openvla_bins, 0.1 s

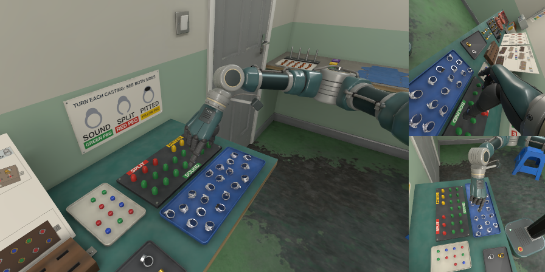R -9 48 659, -17 74 65, -50 50 -71, 72, tips 15 -12 123, 15 106 124, 6 44 75, -10 40 66, -21 39 60. Base. Camera 550, 1 -84 -55

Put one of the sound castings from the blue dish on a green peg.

136 126 127 125 127 119 191 128 128 128 128 128 128 128 128 128 128 128 128 128 128 128 128 128 128
